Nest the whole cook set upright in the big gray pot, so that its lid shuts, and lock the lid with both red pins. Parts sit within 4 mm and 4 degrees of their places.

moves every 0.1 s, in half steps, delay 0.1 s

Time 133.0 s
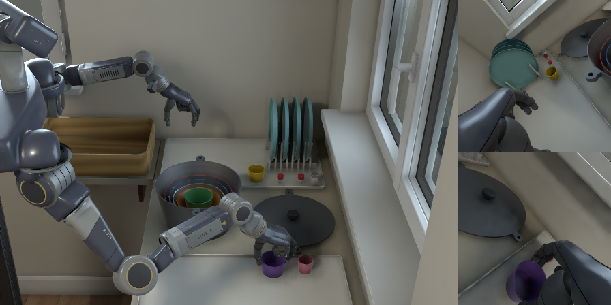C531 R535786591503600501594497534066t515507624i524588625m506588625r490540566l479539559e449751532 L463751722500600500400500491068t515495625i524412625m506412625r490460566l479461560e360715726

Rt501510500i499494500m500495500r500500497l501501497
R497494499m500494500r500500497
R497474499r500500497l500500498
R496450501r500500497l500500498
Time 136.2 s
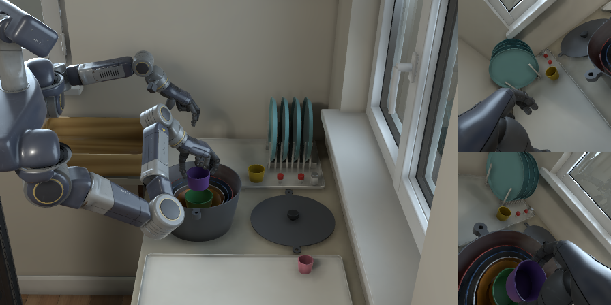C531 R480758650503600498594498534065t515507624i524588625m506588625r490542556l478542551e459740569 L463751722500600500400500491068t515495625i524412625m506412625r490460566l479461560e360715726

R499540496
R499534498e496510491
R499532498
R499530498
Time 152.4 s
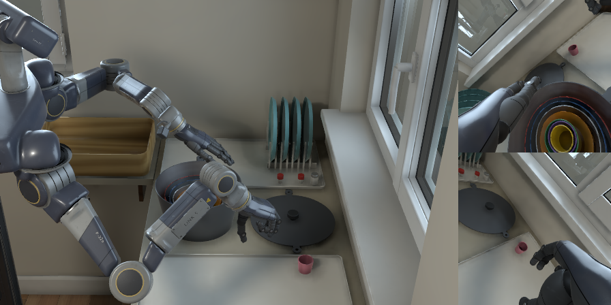C531 R521751573500600500591500542054t515512624i524581625m506581625r490540566l478539559e449743518 L481750650502600501400502500028t560399575i527359600m504353608r482362604l461384592e411706717

Lt493522513i490558528m499574513r503550517l501518509
Lt482536511i493579519m501598479r506589494l510558505
Lt470544500i498565504m503572455r507583457l516572475
Lt473535493i501538496m502529461r504544449l513551459
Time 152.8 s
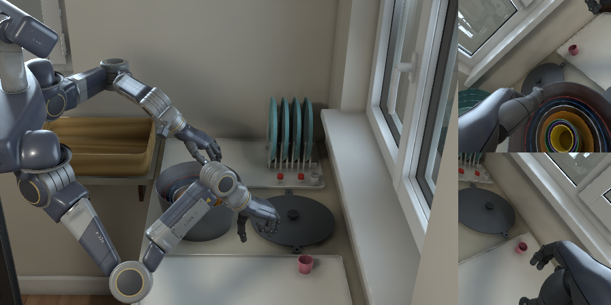C531 R521751573500600500591500542054t515512624i524581625m506581625r490540566l478539559e449743518 L481750650502600501400502500000t545425589i516428629m505443606r487436611l468428602e411706717

Lt482520494i501512497l508516466
Lt492509497i500503499m500501497r500501491l503501487
Li501504499m500500494r500500496l501500495
L498502504500506500500t498503498m500500495r500500498
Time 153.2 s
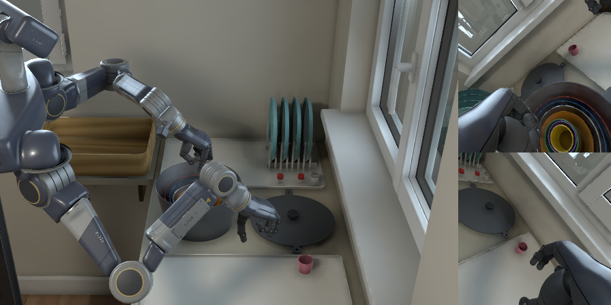C531 R521751573500600500591500542054t515512624i524581625m506581625r490540566l478539559e449743518 L481750650502600501400502500000t523454582i517451625m506456579r490460568l478461561e411706717

L498508508499516498500i500502500l500500499
L497516514499524498500i499500500
L496522515497532499500i500499500
L497524517497536499500
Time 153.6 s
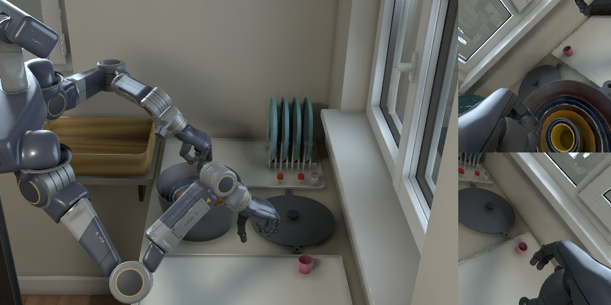C531 R521751573500600500591500542054t515512624i524581625m506581625r490540566l478539559e449743518 L481752651503600501401503511000t521456580i517453624m506456575r490460566l478461560e407708719

L498524518498538497500e461514514
L498524518498538497500i500498501e464508515
L498524518498538497500i499498501
L498524518499538498500
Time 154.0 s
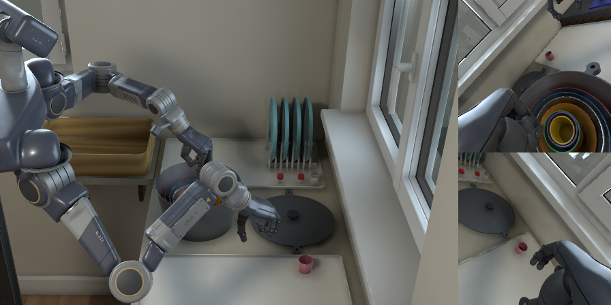C531 R521751573500600500591500542054t515512624i524581625m506581625r490540566l478539559e449742518 L481758655504600498408504538000t521456580i518454624m506456575r490460566l478461560e399711722

L498524518499538498500
L498524518499538498500
L498524518498538497500
L498524518498538497500
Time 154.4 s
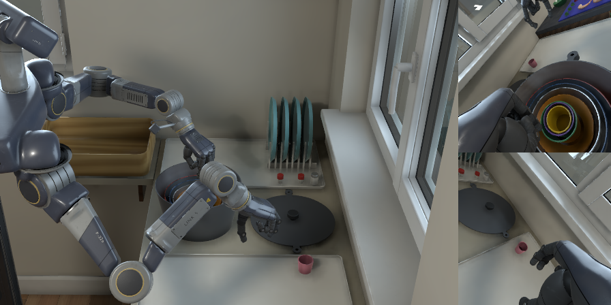C531 R521751573500600500591500542054t515512624i524581625m506581625r490540566l478539559e449743518 L481763659504600496422506562000t521456580i517452624m506456575r490460566l478461560e395716723

L498524518499538498500
L497524517501536497500
L498522516501534497500e512514489
L499518513499528498500e515510490
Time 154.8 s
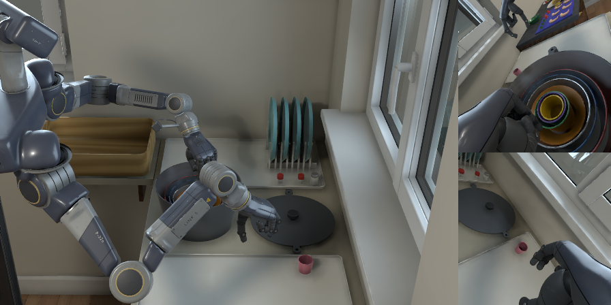C531 R521751573500600500591500542054t515512624i524581625m506581625r490540566l478539559e449742518 L480769663504600493445508583000t521456580i517452624m506456575r490460566l478461560e396723720

L497516509499520498500e513510491
L496520505500512500500
L499526503
L497522499
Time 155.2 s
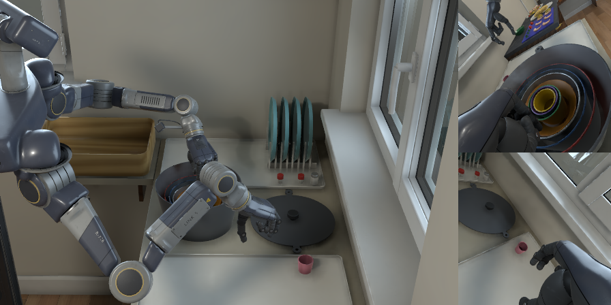C531 R521751573500600500591500542054t515512624i524581625m506581625r490540566l478539559e449742518 L481773665504600492456509589000t521456580i517452624m506456575r490460566l478461560e397725719

hold
hold
hold
L499498503
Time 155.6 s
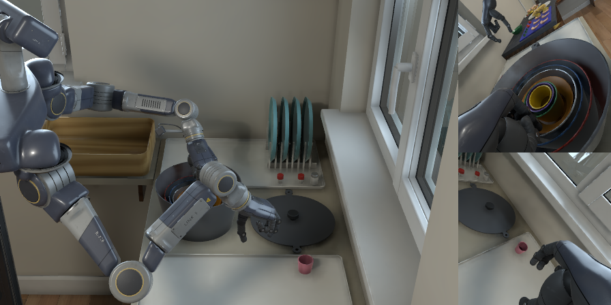C531 R521751573500600500591500542054t515512624i524581625m506581625r490540566l478539559e449742518 L480776665503600492456509589000t521456580i517452624m506456575r490460566l478461560e397726718

L499496506
L499496506
hold
hold
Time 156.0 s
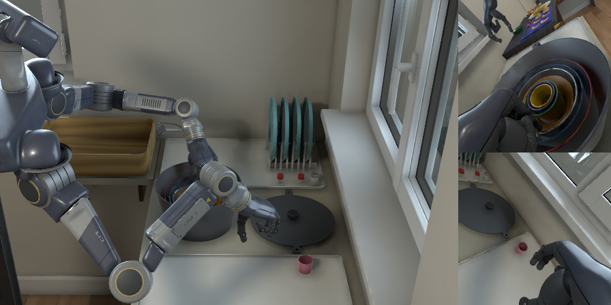C531 R521751573500600500591500542054t515512624i524581625m506581625r490540566l478539559e449742518 L481776666503600492456509589000t521456580i517452624m506456575r490460566l478461560e397726718

hold
hold
hold
L498498501
hold
hold
L497500499
hold
hold
hold
L498498501
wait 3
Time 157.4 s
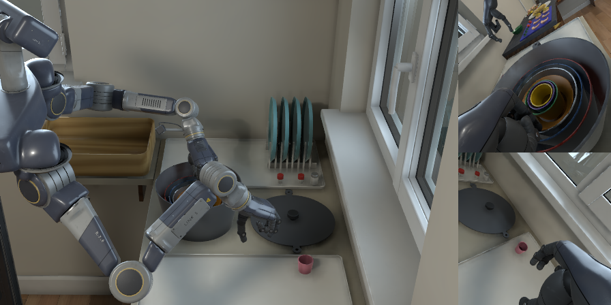C531 R521751573500600500591500542054t515512624i524581625m506581625r490540566l478539559e449742518 L481776667503600492456509589000t521456580i517452625m506456575r490460566l478461560e397726718

hold
L497498502
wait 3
L498500501
hold
L498498501
hold
Li500502499
hold
Li501503499
L497490499
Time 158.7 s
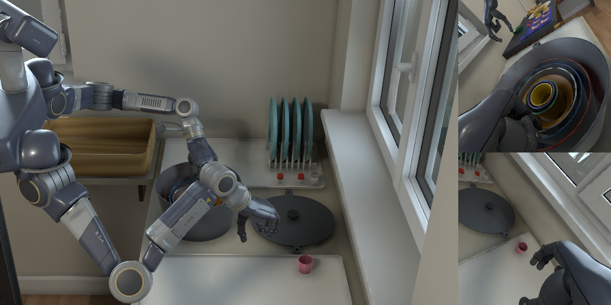C531 R521751573500600500591500542054t515512624i524581625m506581625r490540566l478539559e449742518 L481775667503600492456509589000t521456580i517451625m506456575r490460566l478461560e396726718

L498478497
L498458497i500503499e507476507
L499440496i499499500e510464510
L498422487502500499500
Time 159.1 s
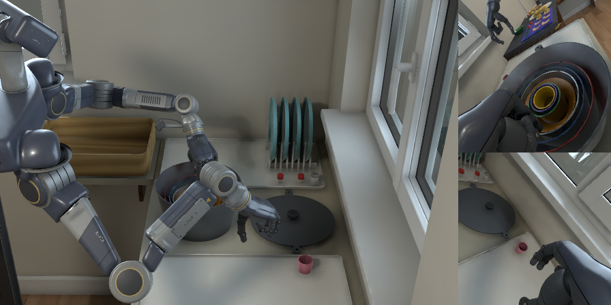C531 R521751573500600500591500542054t515512624i524581625m506581625r490540566l478539559e449743518 L481769667504600492456509589000t521456580i518454624m506456575r490460566l478461560e397721720

L497416471504502502500
L499430445508502504500i500501500
L499452428508500504500e548452489
L500470432508500504500i500500501
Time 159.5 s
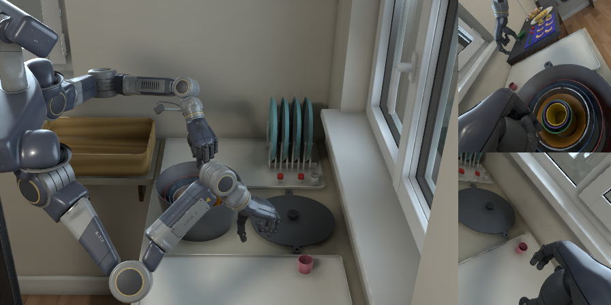C531 R521751573500600500591500542054t515512624i524581625m506581625r490540566l478539559e449742518 L481753658502600496457504590000t521456580i517453624m506456575r490460566l478461560e404711720

L498480451507500503500
L498488475
hold
hold
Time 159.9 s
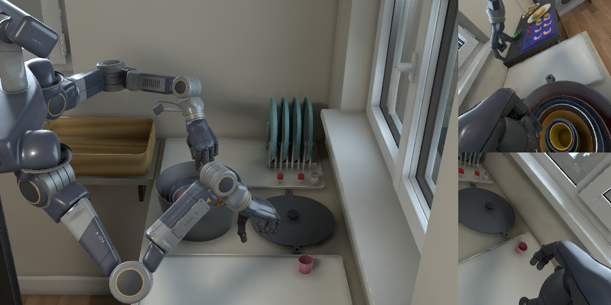C531 R521751573500600500591500542054t515512624i524581625m506581625r490540566l478539559e449742518 L481750650500600500456500590000t521456580i517453624m506456575r490460566l478461560e409708718

hold
R516512509 L497496524500490500500
R534528518502502499500 L495494549500480500500
R548538528501504497500 L493490572500474500500e455490523
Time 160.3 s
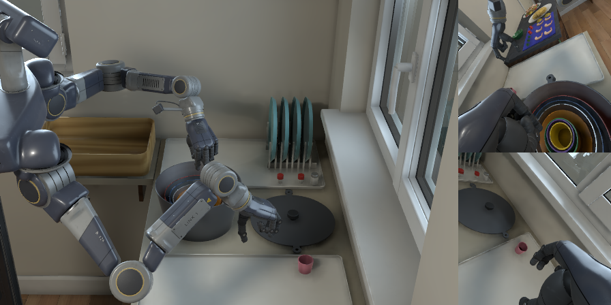C531 R524753574500600500591500542054t515512624i524581625m506581625r490540566l478539559e450743520 L480749653500600500452500588000t521456580i517453624m506456575r490460566l478461560e405708720

R560546534501504497500 L493488587500468500500e446490524
R566550537501504497500 L492488592500464500500e441490523
R566552537501504497500 L492488592500464500500e447488519
R566552537501506497500 L494488594500464500500e448490516
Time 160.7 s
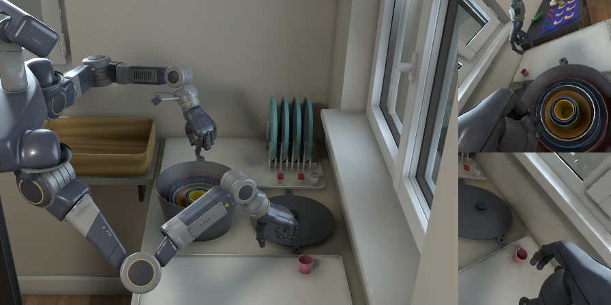C531 R537764582500600500592499539054t515512624i524581625m506581625r490540566l478539559e456741528 L479747672500600500432500573000t521456580i517453624m506456575r490460566l478461560e392705725

R567552534502506496500 L494488594500464500500e455492511
R563546532501504494500 L494486594501466502500e458490509
R553540529501504494500 L491488593501466502500e466490506
R542530522501504497500 L491488593502464499500e467488505
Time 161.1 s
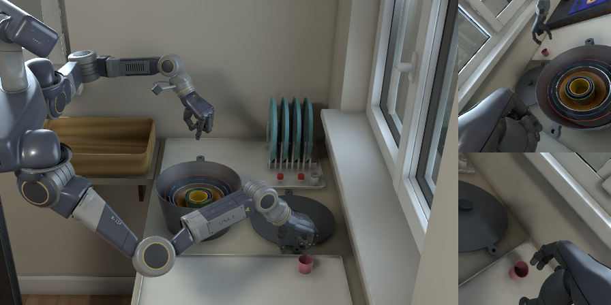C531 R552775589502600501593498536054t515512624i524581625m506581625r490540566l478539559e462737538 L478745693500600499415500553000t521456580i517453624m506456575r490460566l478461560e382703728

R530522516501504497500 L492486592502464499500e469488504
R516510509 L492486592500464500500e475490502
L494486591500464500500e479486502
L494488591503464501500e484486501
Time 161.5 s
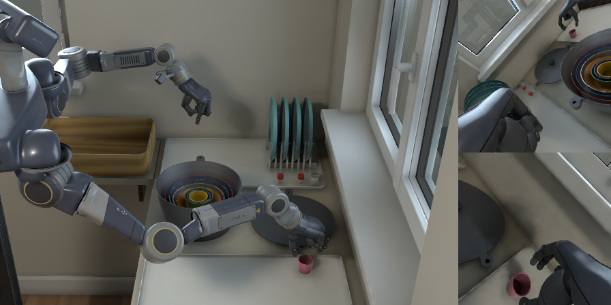C531 R557779592503600501594497534054t515512624i524581625m506581625r490540566l478539559e464735543 L477742714500600499404500527000t521456580i517453624m506456575r490460566l478461560e375701728

L493488589503464501500e488486501
L494488584500468500500e496486501
L493488575500470500500
L494490559500476500500
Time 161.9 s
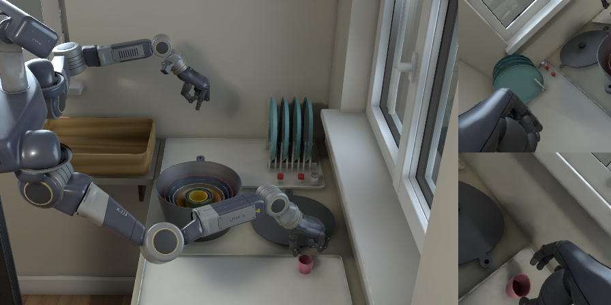C531 R557779592504600501594496534054t515512624i524581625m506581625r490540566l478539559e464735542 L476740731500600499400500505000t521456580i517453624m506456575r490460566l478461560e373698729

L495492542502484499500
L496496519502492499500
L498498504
hold
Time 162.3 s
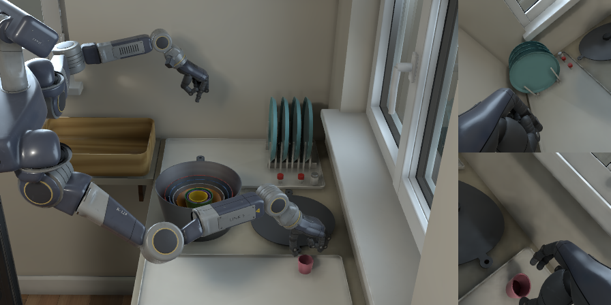C531 R557779592504600501594496534054t515512624i524581625m506581625r490540566l478539559e464735542 L475739742500600499400500491000t521456580i517453624m506456575r490460566l478461560e373697729

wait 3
L499498496
hold
hold
L498496497
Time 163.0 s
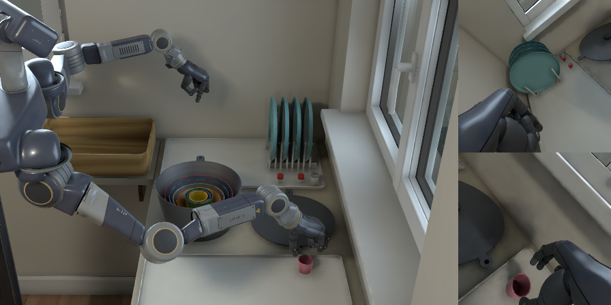C531 R557779592503600501594496534054t515512624i524581625m506581625r490540566l478539559e464735542 L476739741500600500400500491000t521456580i517453624m506456575r490460566l478461560e373697729

hold
R498502497
R498512497
R498524497
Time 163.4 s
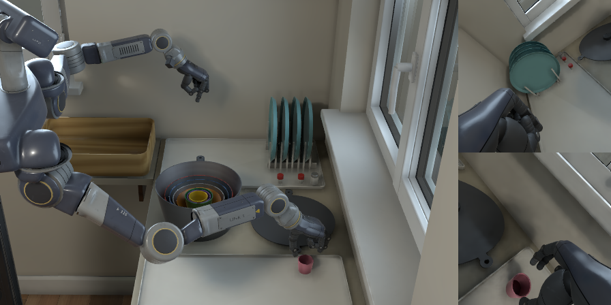C531 R557781592503600501594496534054t515512624i524581625m506581625r490540566l478539559e464736543 L476739741500600500400500491000t521456580i517453624m506456575r490460566l478461560e373697729

R497528499
R497524499t500504500i500496500m500496500
R498522497t500505500i500495500m500495500
R498520497t500505500i500495500m500495500
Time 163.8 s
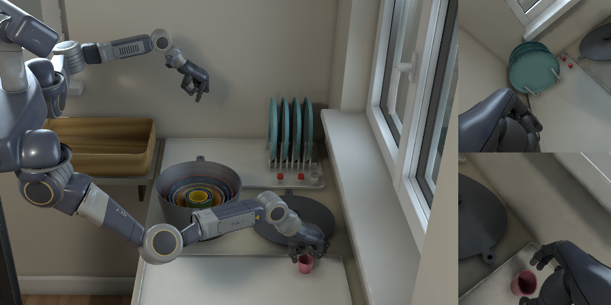C531 R557786592503600501594496534048t515515624i524578625m506578625r490540566l478539559e463737544 L476739741500600500400500491000t521456580i517453624m506456575r490460566l478461560e373697729

R496512498t500504500i500495500m500495500
R499504498t500504500i500495500m500495500
Rt500504500i500495500m500495500
Rt500499500i500495500m500495500
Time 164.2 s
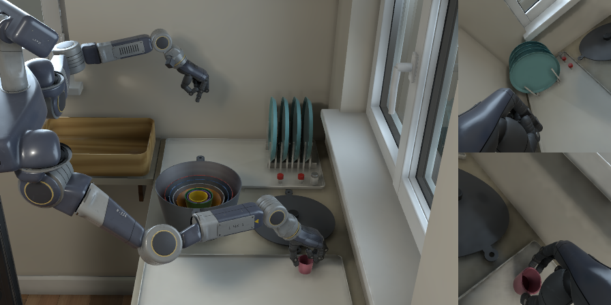C531 R557788592503600501594496534039t515519625i524573625m506573625r490540566l478539559e462738544 L476739741500600500400500491000t521456580i517453624m506456575r490460566l478461560e373697729

Rt500502500i500499500m500499500
Rt500508499i499498499m500499499r500500499l501500499
Rt501512498i499498499m500499499r500500497l501500497
Rt501510498i499497499m500497499
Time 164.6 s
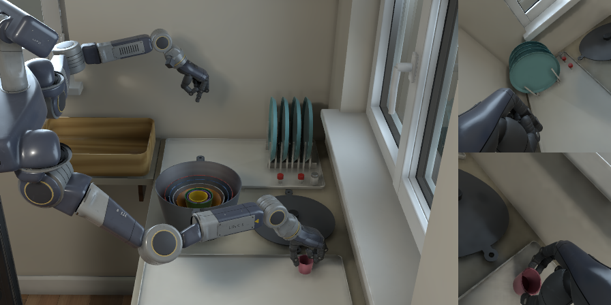C531 R557788592503600501594496534038t515520624i524573625m506572625r490540565l479539558e462738544 L476739741500600500400500491000t521456580i517453624m506456575r490460566l478461560e373697729

R496494498i500494499m500495499r500500497l501500497
R496474498r500500497l501500498
R494452502l500500498
R474440518r500500497l500500498
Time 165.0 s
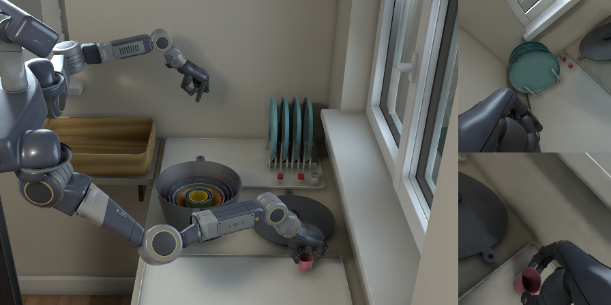C531 R557783593504600501594496534037t515520624i524572625m506572625r490540561l479539555e463737543 L476739741500600500400500491000t521456580i517453624m506456575r490460566l478461560e373697729

R447440536
R430442547r500501497l500501498e494506487
R426442551501500502500
R423442554
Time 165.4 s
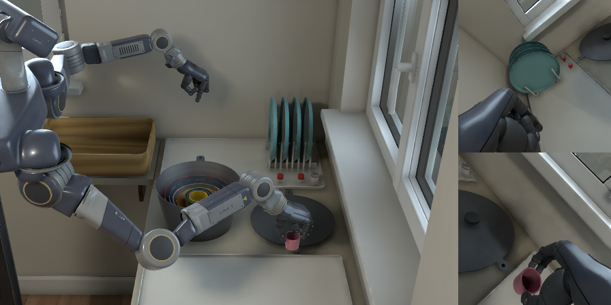C531 R544770602504600501594496534037t515520624i524572625m506571625r490541558l479540553e461739540 L476739741500600500400500491000t521456580i517453624m506456575r490460566l478461560e373697729

R423444554t501509499m500497499r499501498l500501499
R423444554
R422442556
R422442556r500502499l500501499e514484524
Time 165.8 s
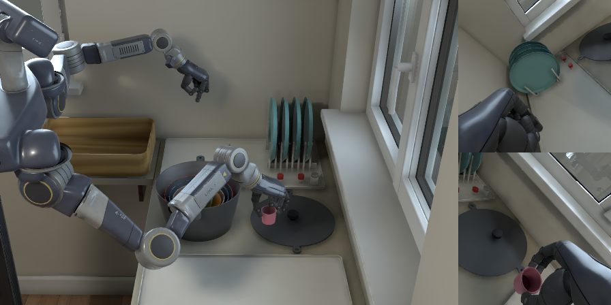C531 R527758615504600501594496534036t515520624i524572625m506571625r490542556l478541552e462739543 L476739741500600500400500491000t521456580i517453624m506456575r490460566l478461560e373697729

R422448556e515482529
R420454557e513484537
R417462559e510486544
R415472560e506488549
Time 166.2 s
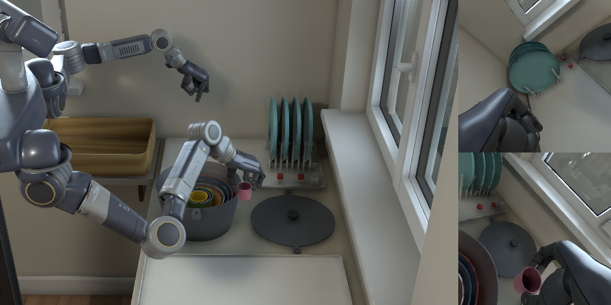C531 R512749626504600502594496534036t515520624i524572625m506571625r490543556l478542551e464736548 L476739741500600500400500491000t521456580i517453624m506456575r490460566l478461560e373697729

R413482561e503492554
R412490562e499494556
R412496562
R418498558
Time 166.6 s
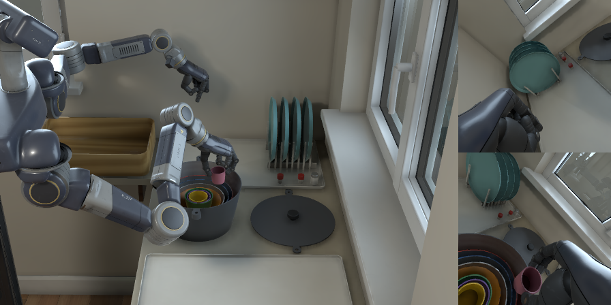C531 R493745640503600502594496534036t515520624i524572625m506571625r490543556l478542551e465734560 L476739741500600500400500491000t521456580i517453624m506456575r490460566l478461560e373697729

R427504549
R454518531
R479532512
R494524502 L499498496
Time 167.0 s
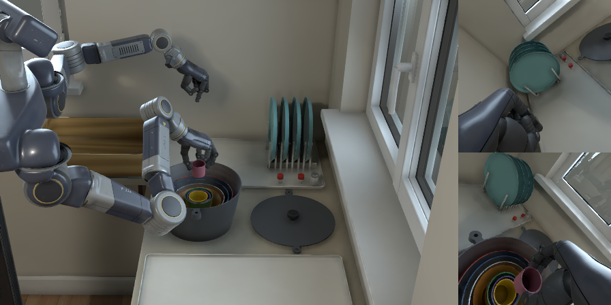C531 R481748649503600501594496534036t515520624i524572625m506571625r490543556l478542551e462734570 L475739741500600500400500491000t521456580i517453624m506456575r490460566l478461560e373697729

R498508497502498499500
hold
R499498498500500500500
R499498498
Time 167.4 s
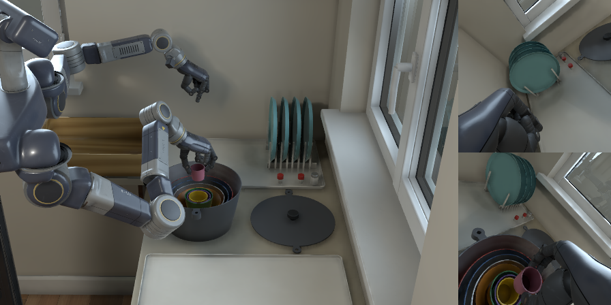C531 R480750650504600502594496535036t515520624i524572625m506571625r490543556l478542551e461737570 L476739741500600500400500491000t521456580i517453624m506456575r490460566l478461560e373697729

R498500497
R499512496505500504500
R499528496507502507500
R499544496504502507500e489522481
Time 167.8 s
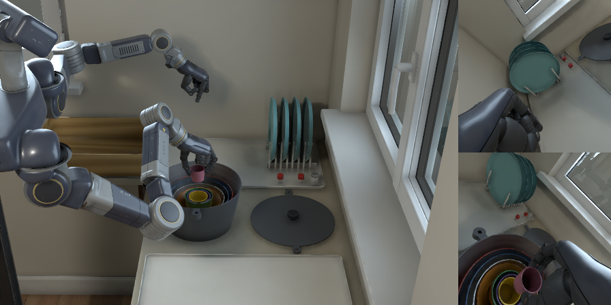C531 R480753650501600504594498534036t515520624i524572625m506571625r490543556l478542551e460739568 L476739741500600500400500491000t521456580i517453624m506456575r490460566l478461560e373697729

R499556496e489522481
R498550497
R499540498
R499532498
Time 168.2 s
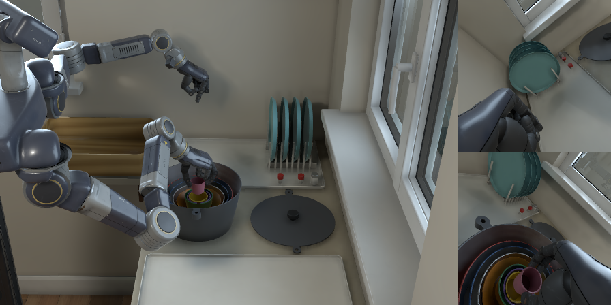C531 R480763649499600505594499534036t515520624i524572625m506571625r490543556l478542551e458743565 L476739741500600500400500491000t521456580i517453624m506456575r490460566l478461560e373697729

R498530497
R498530497
R499526498
R498516497
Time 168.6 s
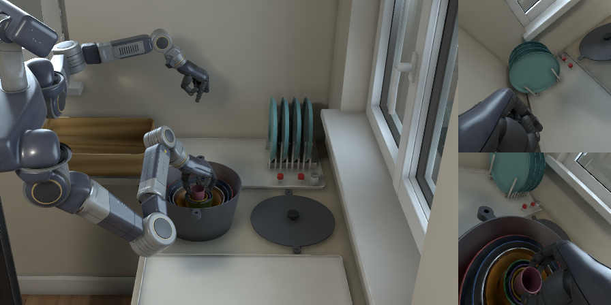C531 R480770649499600504594499534036t515520624i524572625m506571625r490543556l478542551e456746564 L476739741500600500400500491000t521456580i517453624m506456575r490460566l478461560e373697729

hold
hold
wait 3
R501498497
hold
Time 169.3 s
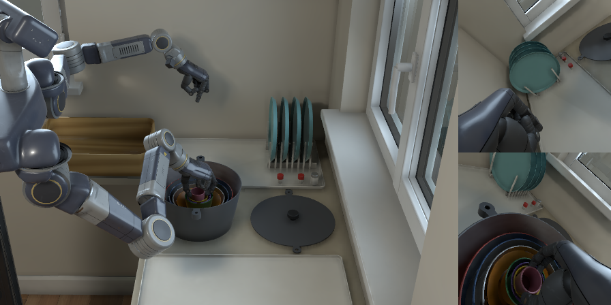C531 R480772649499600505594499534036t515520624i524572625m506571625r490543556l478542551e455747563 L476739741500600500400500491000t521456580i517453624m506456575r490460566l478461560e373697729

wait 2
Rt501504500i499497500m500499500
Rt500501500i500499500m500499500
Rt500499500i500501500m500502500
Rt500498500i500503500m500503500
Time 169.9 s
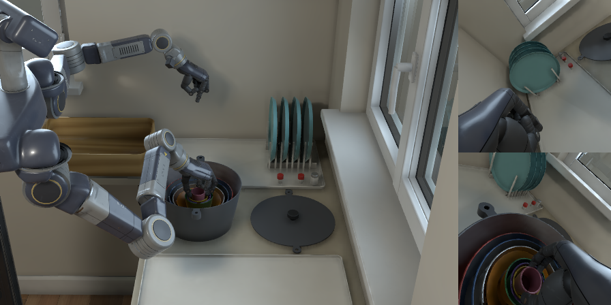C531 R480772649499600505594499534038t515519625i524573625m506571625r490543556l478542551e455747563 L476739741500600500400500491000t521456580i517453624m506456575r490460566l478461560e373697729

Rt500496500i500504500m500504500
Rt500493500i500507500m500508500r500499502l500499501
Rt500495500r500496504l501497503
Rm500505500r500499505l500499504
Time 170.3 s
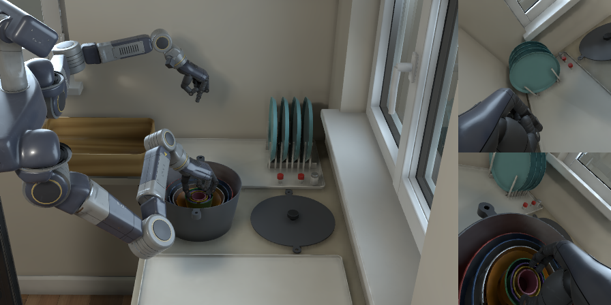C531 R480772649499600505594499534050t515514625i524579625m506578625r490542557l478541551e455747563 L476739741500600500400500491000t521456580i517453624m506456575r490460566l478461560e373697729

Rr500499503l500499503
Ri499501500r500501504l501499505
R498490497
R498476497r500501503l501500504
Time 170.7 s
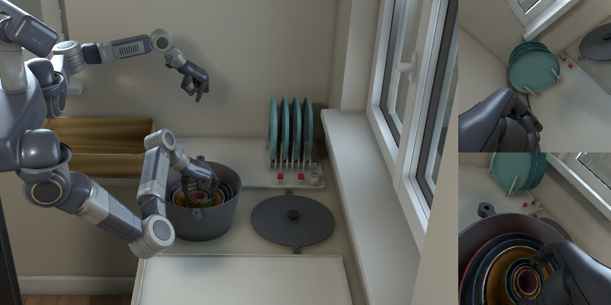C531 R480771649499600504594499534054t515512625i524581625m506581625r490541562l478539557e455747563 L476739741500600500400500491000t521456580i517453624m506456575r490460566l478461560e373697729

R499460498r500500502
R499448498
R499440498r500499501e522468514
R499434498r500499501
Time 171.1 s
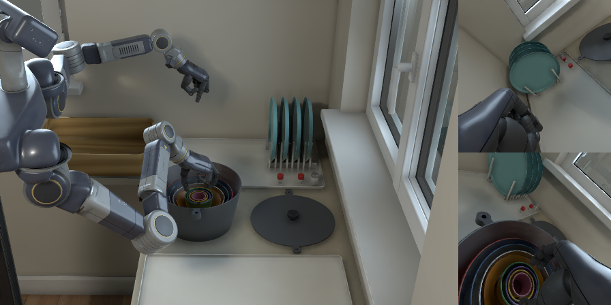C531 R480762649499600505594499534054t515512625i523581625m506581625r490541565l479539560e458742566 L476739741500600500400500491000t521456580i517453624m506456575r490460566l478461560e373697729

R498438497t500492500i500508500m500509500
R498452497t500483500i500517500m500517500
R499468498t500477498i500519500m500523500
Ri500513499
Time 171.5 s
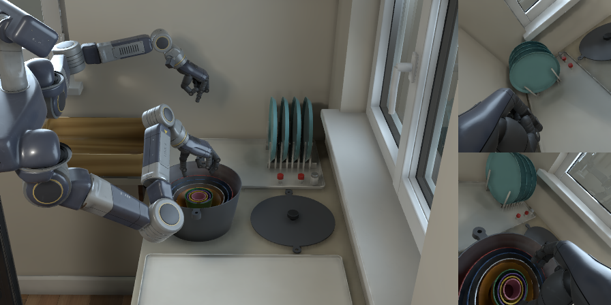C531 R480751649499600505594499534071t515504625i524590626m506590625r490540566l479539560e461738568 L476739741500600500400500491000t521456580i517453624m506456575r490460566l478461560e373697729

Ri500508499
Ri500503499
hold
hold
